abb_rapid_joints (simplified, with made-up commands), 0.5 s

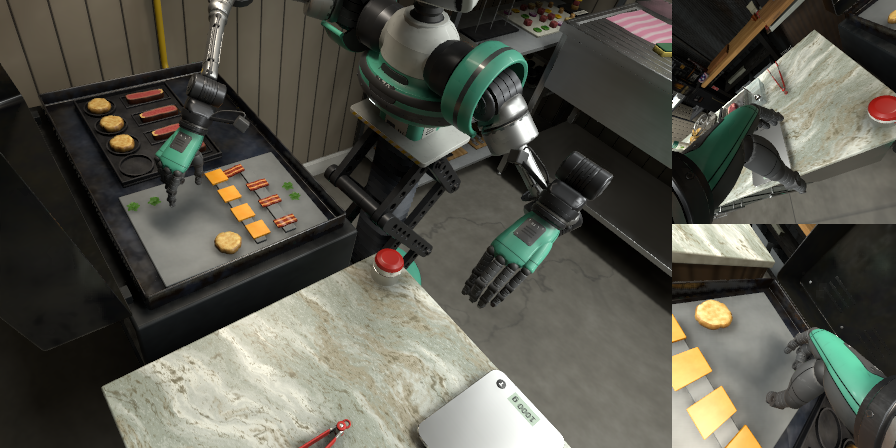R joints 109 34 -119 90 75 -40 46, 592 -90 60, 0 -1 -100, 93 37 0, 47, tips 14 4 124, 15 89 125, 6 44 74, -10 40 66, -22 39 59. L joints -7 49 59 122 68 -106 -5, 322 495 194, 0 0 -100, -100 0 0, 96, tips 15 12 123, 21 -106 124, 4 -106 125, -13 -107 122, -28 -104 102. Torso joints 299. Base. Camera 943 668 848, -52 -46 -72, -76 64 14
T_ROB_R: MoveAbsJ [108.7,34.2,-118.8,90.5,75.1,-40.2,45.9], v10, fine, tool0;
T_ROB_R: g_MoveTo 47.5;
T_ROB_R: Set_thumb [14.5,4.0,124.2];
T_ROB_R: Set_index [14.7,89.3,125.3];
T_ROB_R: Set_middle [6.1,43.5,74.3];
T_ROB_R: Set_ring [-10.2,40.5,65.6];
T_ROB_R: Set_little [-21.8,39.4,59.1];
T_ROB_L: MoveAbsJ [-6.9,48.6,58.5,122.2,68.5,-105.7,-4.7], v10, fine, tool0;
T_ROB_L: g_MoveTo 96.0;
T_ROB_L: Set_thumb [15.0,12.0,123.1];
T_ROB_L: Set_index [21.1,-105.6,124.2];
T_ROB_L: Set_middle [3.9,-106.2,125.3];
T_ROB_L: Set_ring [-12.6,-106.9,121.5];
T_ROB_L: Set_little [-28.2,-104.4,102.2];
Set_torso [299.3];
Set_base [0.0,0.0,0.0];

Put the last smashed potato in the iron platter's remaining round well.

T_ROB_R: MoveAbsJ [105.6,16.6,-115.1,82.7,72.8,-44.0,55.4], v300, fine, tool0;
T_ROB_R: Set_thumb [14.5,3.9,124.2];
T_ROB_R: Set_index [14.8,89.5,125.3];
T_ROB_R: Set_middle [6.1,43.5,73.8];
T_ROB_R: Set_ring [-10.1,40.8,65.1];
T_ROB_R: Set_little [-21.7,39.8,59.1];
T_ROB_L: MoveAbsJ [-7.0,48.5,58.5,122.2,68.4,-105.6,-4.7], v10, fine, tool0;
